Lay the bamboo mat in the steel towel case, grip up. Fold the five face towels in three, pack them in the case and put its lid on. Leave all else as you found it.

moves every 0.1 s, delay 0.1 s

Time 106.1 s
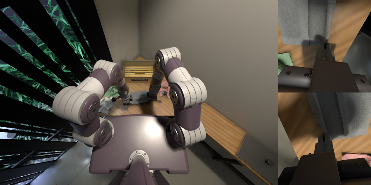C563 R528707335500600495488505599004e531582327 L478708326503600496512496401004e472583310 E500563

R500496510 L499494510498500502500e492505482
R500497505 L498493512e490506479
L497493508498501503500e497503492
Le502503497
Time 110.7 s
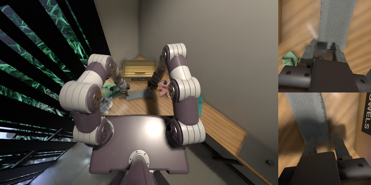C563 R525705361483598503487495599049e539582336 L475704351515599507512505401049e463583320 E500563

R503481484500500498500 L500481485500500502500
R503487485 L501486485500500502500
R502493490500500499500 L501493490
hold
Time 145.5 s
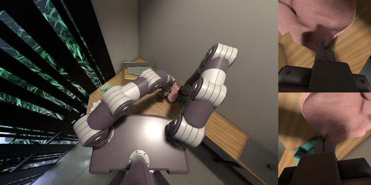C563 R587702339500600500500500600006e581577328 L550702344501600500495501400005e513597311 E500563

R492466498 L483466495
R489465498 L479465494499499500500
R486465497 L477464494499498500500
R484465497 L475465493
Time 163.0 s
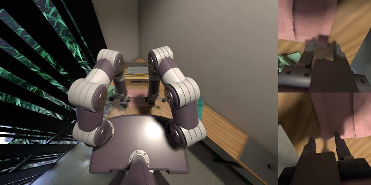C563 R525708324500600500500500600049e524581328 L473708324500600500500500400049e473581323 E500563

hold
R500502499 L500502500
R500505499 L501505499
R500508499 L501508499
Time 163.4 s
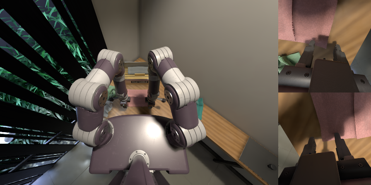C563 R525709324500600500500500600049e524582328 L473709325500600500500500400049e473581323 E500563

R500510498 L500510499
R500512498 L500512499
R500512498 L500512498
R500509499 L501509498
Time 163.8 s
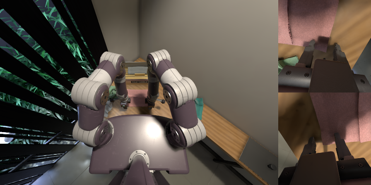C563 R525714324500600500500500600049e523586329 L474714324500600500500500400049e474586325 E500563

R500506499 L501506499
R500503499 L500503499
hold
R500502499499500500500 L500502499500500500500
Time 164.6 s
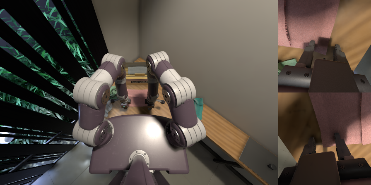C563 R525716325500600501500499600049e522589330 L474716325500600501500501400048e474589326 E500563

R500500499499500500460 L500500499499500500460
R501500497499500500493
L499500497
hold
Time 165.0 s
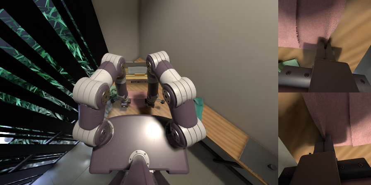C563 R525716324500600501500499600006e523589330 L474716325500600501500501400005e474588325 E500563

L500500498
hold
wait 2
R500496499 L500496500
R501492501 L500491502
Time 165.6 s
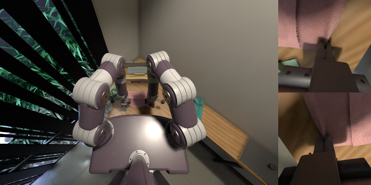C563 R525715324500600500500500600006e523589330 L474716324500600500500500400005e474588325 E500563

R501487505 L500486505
R501483508 L500484507
R500483510 L501484510
R500485511 L501485511
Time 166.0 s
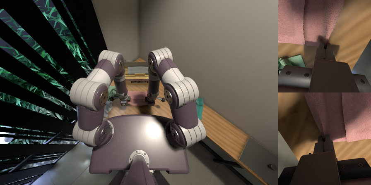C563 R525710327500600500500500600006e524584329 L474710327500600500500500400005e473583324 E500563

R501488513e503493498 L501487513e498489504
R501489515 L501489515
R501490518 L501491517
R501492518 L500493518
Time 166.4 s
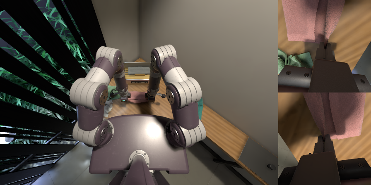C563 R525706333500600500500500600006e527579328 L474706333500600500500500400005e472579325 E500563

R501495519 L500495518
R501499518 L501498518
R500501519 L501501519
R501502519 L501502519
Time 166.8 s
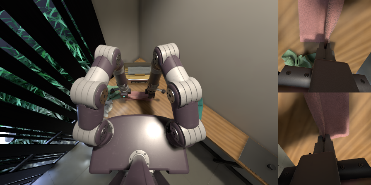C563 R525705341500600500500500600006e529578329 L474705341500600500500500400005e471579326 E500563

R501503518 L501504517
R501505516 L501505515
R501509514 L501508514501500500500
R501512513 L500511512
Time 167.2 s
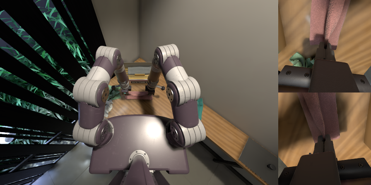C563 R525707349500600500500500600006e530581331 L474707348500600500500500400005e470582328 E500563

R500511510 L500512509
R500509506 L500509506
R500505501 L501505503
hold
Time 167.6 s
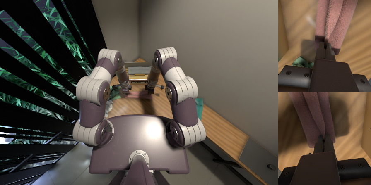C563 R525712352500600500500500600006e531587334 L474712352500600500500500400005e470587331 E500563

hold
hold
R500499499500500500521 L500499499500500500522
hold
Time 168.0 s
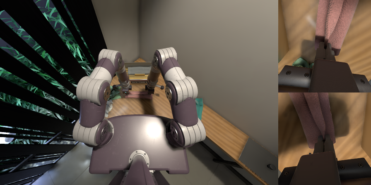C563 R525712352500600500500500600009e531587334 L474712352500600500500500400005e470588331 E500563

hold
hold
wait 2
R500494501 L500494500
R500488501500500500503 L500488501500500500503
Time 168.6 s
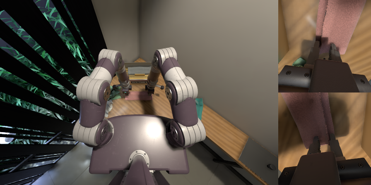C563 R525712352500600500500500600027e531587334 L474712352500600500500500400027e470588331 E500563

R500482501 L500482501
R500481500501500500511 L500481499500500500510
R500484495503500500500 L500484495502500500500
R499489489504500501508 L500489489504500499508
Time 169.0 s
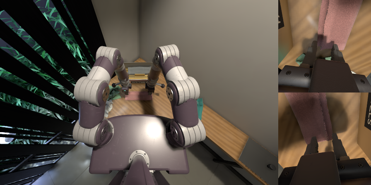C563 R525706353500600500500500600038e531582332 L474706353500600500500500400038e470582329 E500563

R498493483505500502500 L501493484505500499500
R498496479506500502500 L501496481506500498503e501492488
R499502479506500502500e498497494 L501501480506500498500e501499489
R499506481505500502504e496505495 L501506482506500498500e501501495
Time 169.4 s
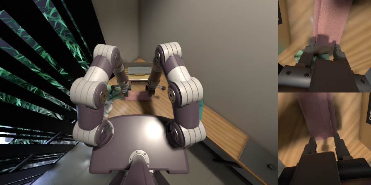C563 R525702347498600508500492600046e531576329 L475702347502600507500507400049e470577325 E500563

R498507486504500501500 L502508487504500499500
R499508489503500501500 L501508491503500499500
R500504494 L500504495
L500501497
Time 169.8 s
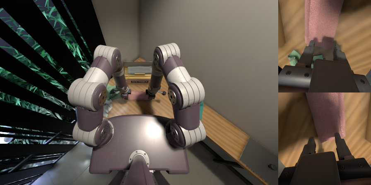C563 R524704341496599514500486599050e529577327 L475704342503599514501514401049e471578324 E500563

hold
hold
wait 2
R500504499 L500504497
R500509499 L500508495
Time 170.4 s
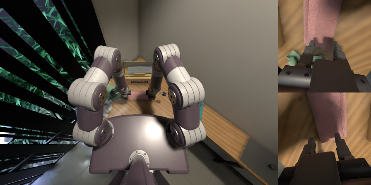C563 R525704341495599514501486599050e529578327 L475704341504599514501514401049e471578324 E500563

R500513498 L500512494
R500514498 L500514494
R500513498 L500514495
R500511499 L500512498
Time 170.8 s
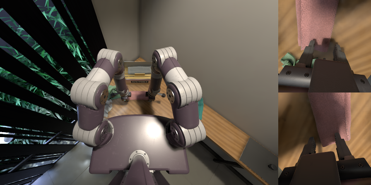C563 R525710340495599514501486599050e528583329 L475710339504599514501514401049e472583326 E500563

R500510498 L500510499
R500509499 L500508499
R500506499 L500505499
R500503499 L500503499
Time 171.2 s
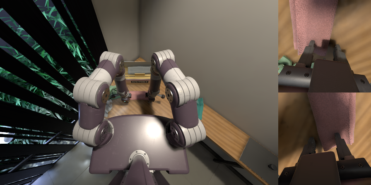C563 R525714340495599514501486599050e528587331 L475714339504599514501514401049e473587327 E500563

hold
hold
R500501499500499500475 L500500499500500500476
R500500499500499500460 L500500499500500500460
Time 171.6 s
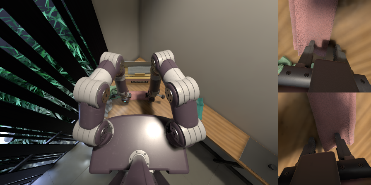C563 R525714340495599514501486599050e528588331 L475714339504599515501515401048e473588327 E500563

R500499498499500500464 L500499499499500500465
hold
hold
hold
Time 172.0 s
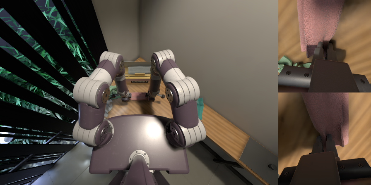C563 R524714341495599514500486599013e528587331 L475714340504599515501515401012e472587327 E500563

R501498500 L500497499
R501494500 L500493499
R501488500 L500487501
R501482500 L501482502
R500478502 L501478503
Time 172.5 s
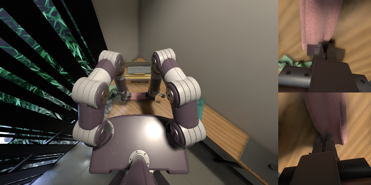C563 R525711340495599514500486599012e528585330 L475711339504599514501514401011e472585326 E500563

R500476503 L501476503
R501473505 L501474505
R501470507500499499500 L501471508
R502467510 L501467510
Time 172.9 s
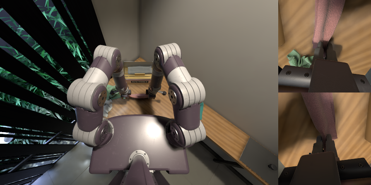C563 R525702342495599514500486599012e530575327 L476702342504599515501514401011e471576323 E500563

R501465512 L501465512500499500500
R501465515501500500500 L501465513
R502467517 L502467516501499500500
R503472519501499500500 L502472518
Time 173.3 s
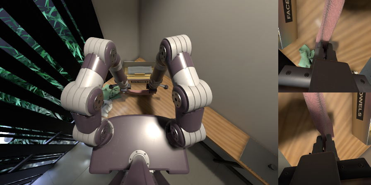C563 R525688347496599514499486599012e533563321 L476688347503599515502515401011e469564318 E500563

R503476521501499499500 L502476521
R503479525502500499500 L503479525501500500500
R503480529 L504480529502500500500
R504483532502500500500 L503483531
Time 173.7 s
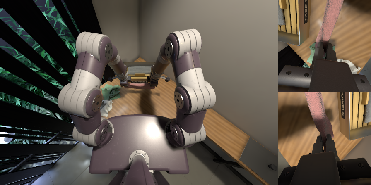C563 R526677357496599516498484599012e536557318 L477677356504599516502516401011e468558315 E500563

R504485534 L503485533502500500500
R503489534502500500500 L503490534
R502494533 L502494534502499500500
R502498533502500500500 L501498534
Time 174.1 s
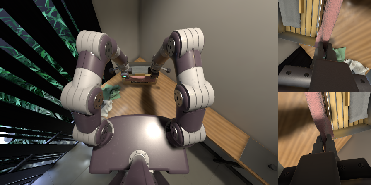C563 R527671371496598518498482598012e538558320 L478671370503598518502518402011e467559318 E500563

R501500534 L501500533502500500500
R500504533502500500500 L500504533
R500506532 L500506532
R500507526 L500507526502500500500
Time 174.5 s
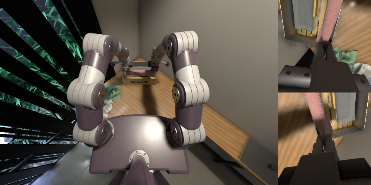C563 R527672385496598519498481598012e538565326 L478672384503598519502519402011e467566324 E500563

R499505519502501500500 L499506519
R499503509 L499502510
R500500502501500500500 L500500502
hold
